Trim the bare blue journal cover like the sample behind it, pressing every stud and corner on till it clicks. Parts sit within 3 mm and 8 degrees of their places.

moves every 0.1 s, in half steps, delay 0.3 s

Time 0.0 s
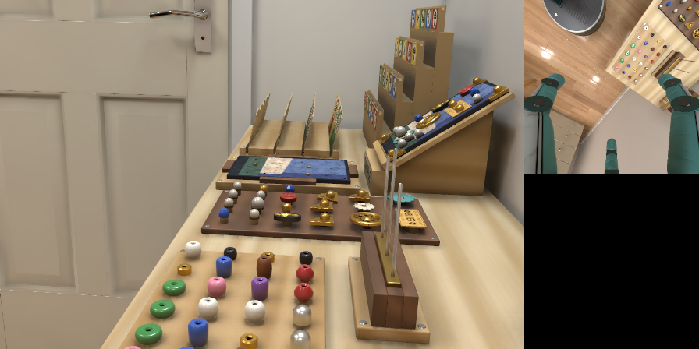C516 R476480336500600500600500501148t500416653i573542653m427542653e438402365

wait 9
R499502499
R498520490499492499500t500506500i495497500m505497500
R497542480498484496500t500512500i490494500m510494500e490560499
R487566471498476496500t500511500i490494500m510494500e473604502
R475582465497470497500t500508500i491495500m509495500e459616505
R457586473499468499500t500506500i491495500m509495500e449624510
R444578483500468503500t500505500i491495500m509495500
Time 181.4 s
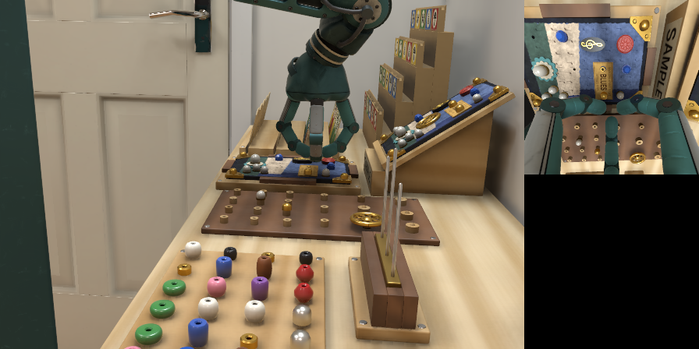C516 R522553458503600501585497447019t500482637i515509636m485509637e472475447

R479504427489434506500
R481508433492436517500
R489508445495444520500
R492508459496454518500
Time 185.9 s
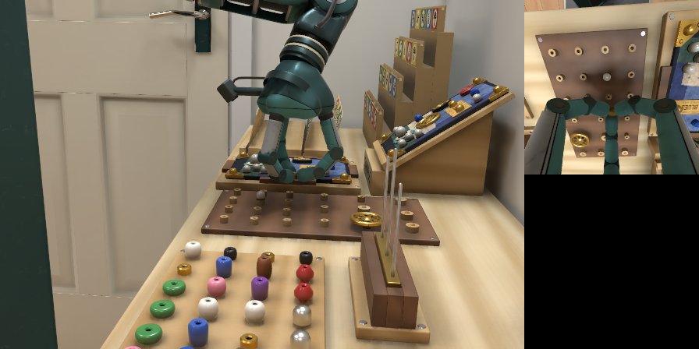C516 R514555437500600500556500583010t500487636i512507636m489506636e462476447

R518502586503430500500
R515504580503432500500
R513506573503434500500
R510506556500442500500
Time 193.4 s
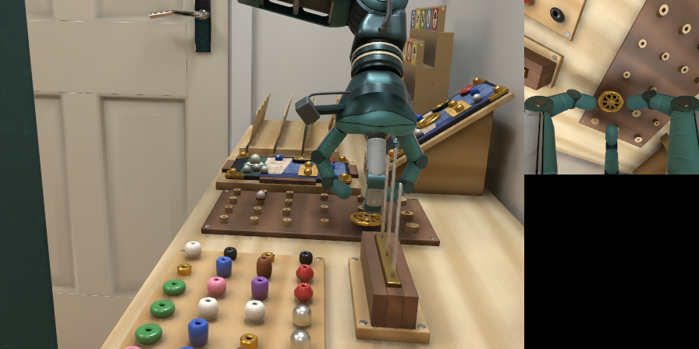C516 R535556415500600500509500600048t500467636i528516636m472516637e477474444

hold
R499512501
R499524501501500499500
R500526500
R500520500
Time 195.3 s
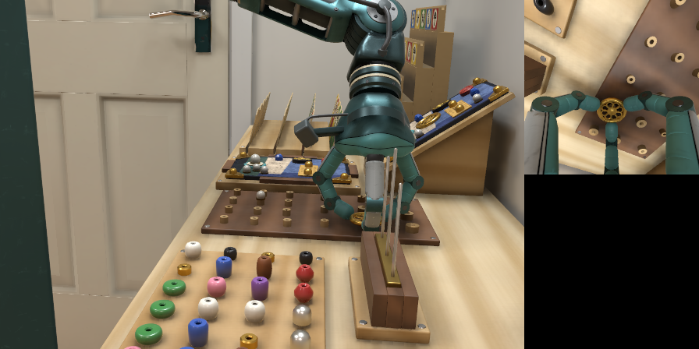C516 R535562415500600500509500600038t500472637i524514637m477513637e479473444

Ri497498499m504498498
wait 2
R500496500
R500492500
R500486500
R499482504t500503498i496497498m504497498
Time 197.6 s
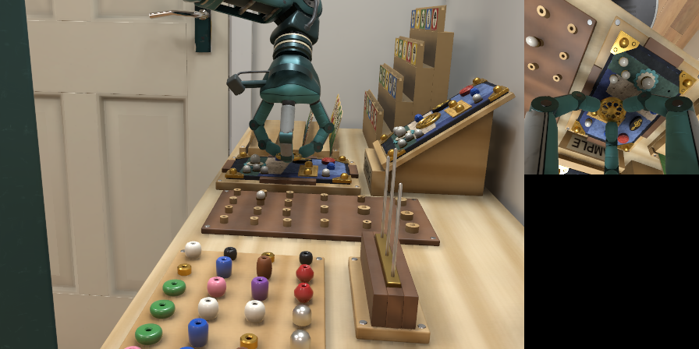C516 R512555470501600499511501599036t500473636i523513636m478513636e464476450

hold
hold
hold
hold
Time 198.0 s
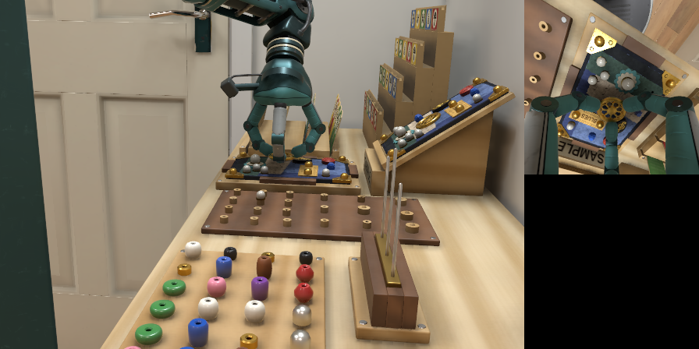C516 R510557475501600500512500599036t500473636i523513636m478513636e465475452

R500502500
hold
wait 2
R500504500499498501500
R500510500499496501500
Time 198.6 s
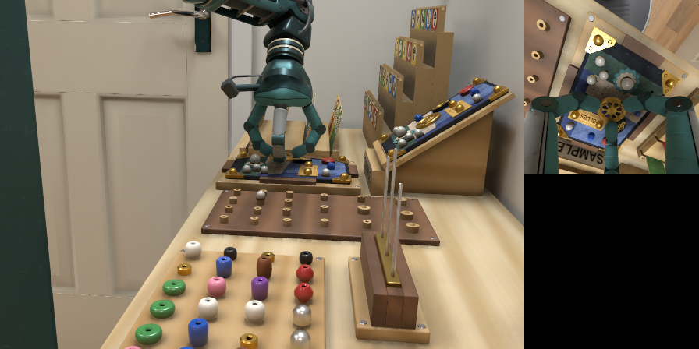C516 R510557475500600500512500599036t500473636i523513636m478513636e465475452

R500512500
R500510500500498500500
R500508500t500504497i494495496m505496497
R500506500i495495496m505496497
Ri495495496m505496497
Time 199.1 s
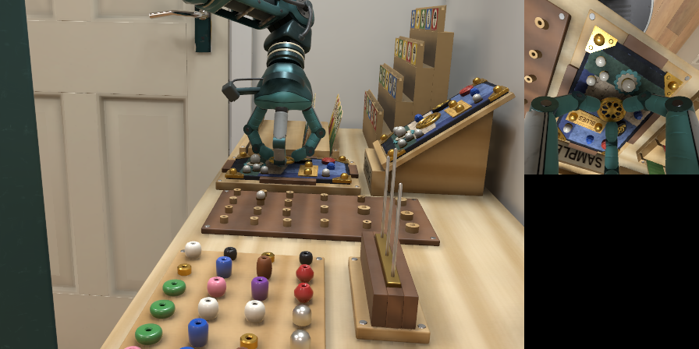C516 R510559475500600500510500600036t500473636i523513636m478513636e466475453

Ri495495496m505496497
Rt500504498i496496497m504497498
Rt500503499i497497498m503497499
Ri497497498m503497499
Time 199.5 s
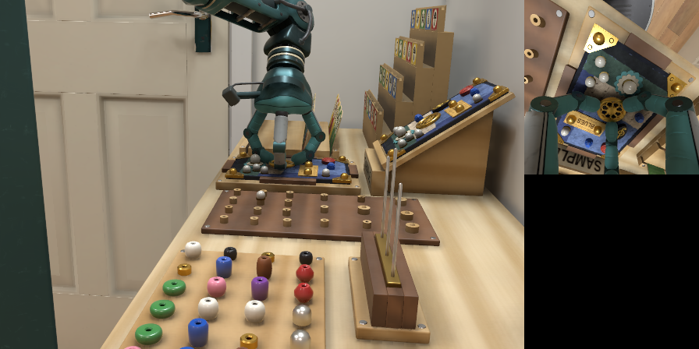C516 R510560475500600500509500600036t500473636i523513636m478513636e467475453

Ri497496498m503497498
Ri497496498m503497498
Ri497496498m503497498
Rt500502499i498497499m502498499
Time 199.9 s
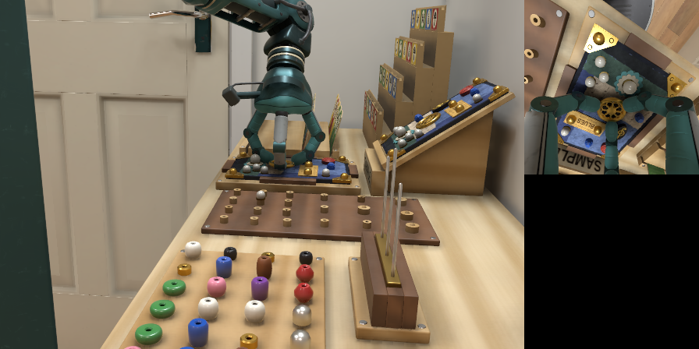C516 R510560475500600500509500600036t500473636i523513636m478513637e466475453

Rt500501500i499499500m501499500
Rt500499500i501500500m499500500
Rt500498500i501501500m499501500
Rt500497500i502501500m498501500
Rt500497500i503502500m497502500
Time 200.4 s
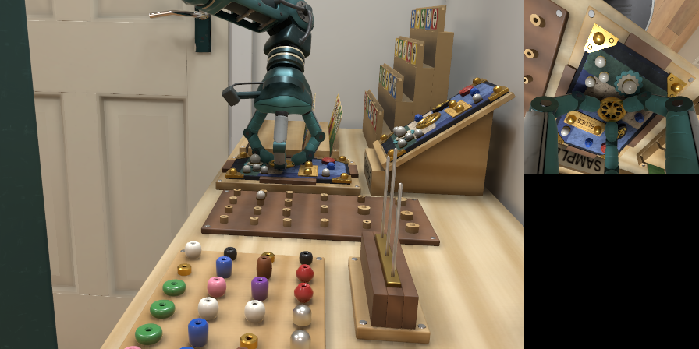C516 R510560475500600500509500600036t500473636i523513636m478513637e466475453

Ri502501500m496502500
hold
hold
R500496500
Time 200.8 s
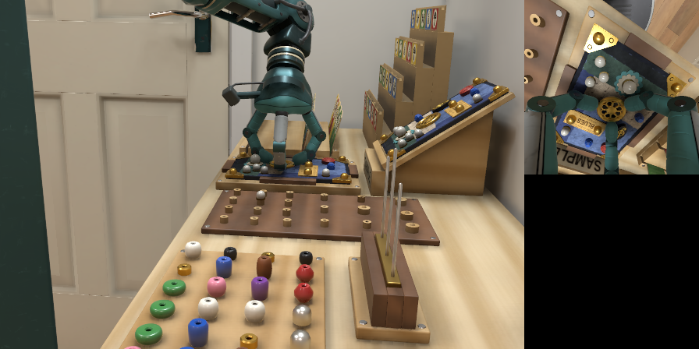C516 R510560475500600500509500600042t500470636i525515636m476514637e466475453

R500492500
R499490499
R499490499
R499494499
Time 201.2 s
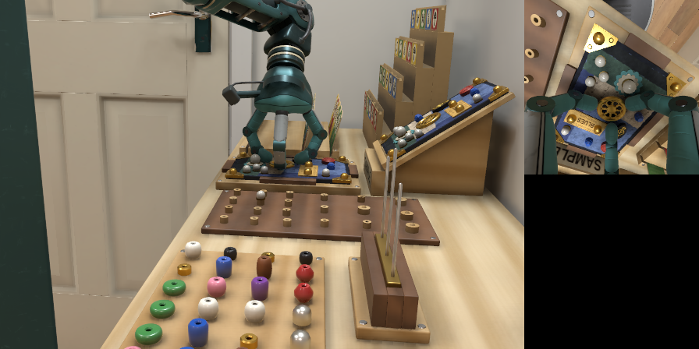C516 R510560475500600500509500600044t500469636i526515636m474515637e466475453

hold
hold
Rt500501501i498499501m503498500
Rt500503501i496498501m505497500
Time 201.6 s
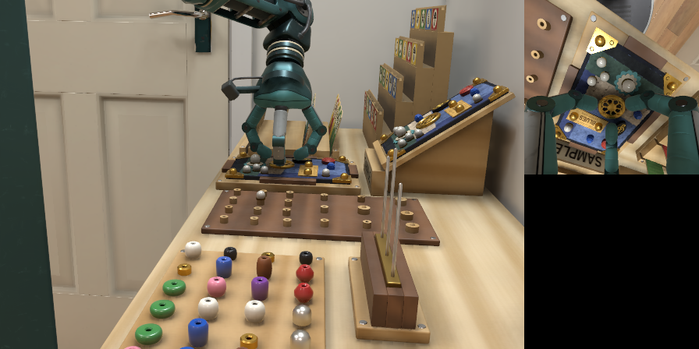C516 R510558475500600500509500600044t500469636i526515636m473515637e466475452

Rt500503500i496498500
Rt500505500i495497500m505497500
Rt500504500i495497500m505497500
Rt500504500i495497500m505497500
Rt500504500i495497500m505497500
Rt500504500i495497500m505497500
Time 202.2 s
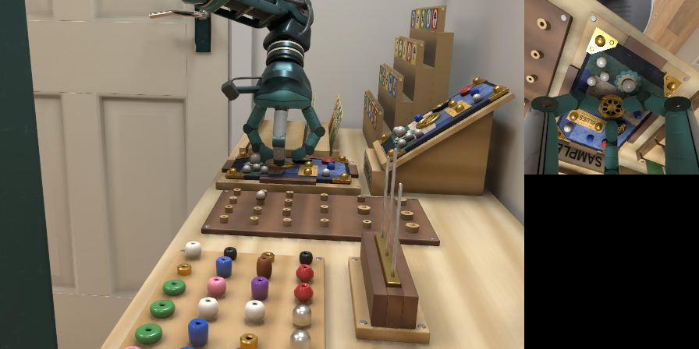C516 R510558475500600500509500600035t500473637i522513637m479512637e466475452

Rt500504500i495497500m505497500
Rt500504500i495497500m505497500
Rt500505500i495497500m505497500
Rt500505499i495497499m505497499
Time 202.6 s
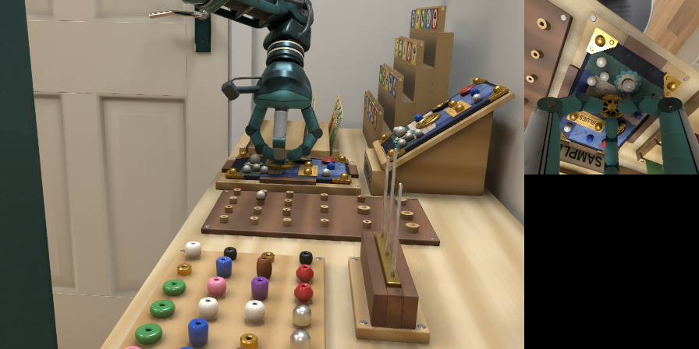C516 R510558475500600500509500600022t500478637i516509637m485509637e466475452

Rt500505499i495497499m505497499
Rt500505500i495497500m505497500
Rt500504500i496498500m504498500
Rt500505500i496498499
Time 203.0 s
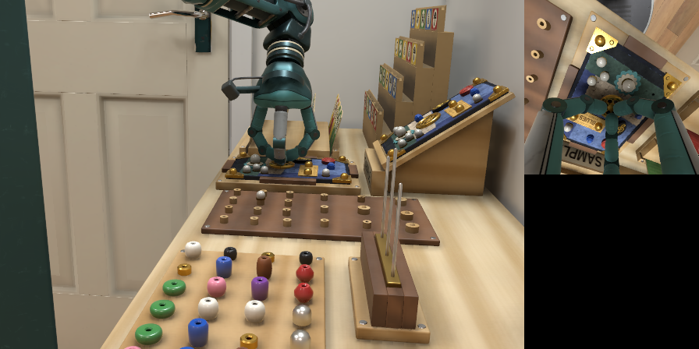C516 R510558475500600500509500600009t500484637i510506637m491505637e466475452

Rt500505500
R500504500t500505500
R500508500t500501499m503498497
R500512500t500502498i494497496m506497496
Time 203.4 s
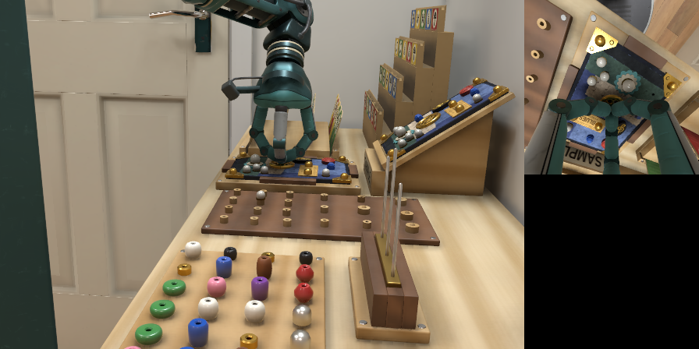C516 R510558475500600500509500600001t500490636i507504638m493504638e466475452

R497518500
R497522500
R496526499
R497524497
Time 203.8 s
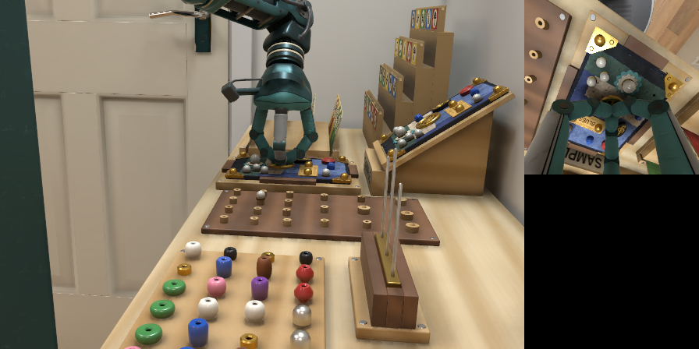C516 R510559475500600500509500600000t500492636i507504638m493504637e466475453

hold
Rt500511493i483490487m517490487
Rt500519484i473484472m527484472
R497522497t500524478i468482461m532482461
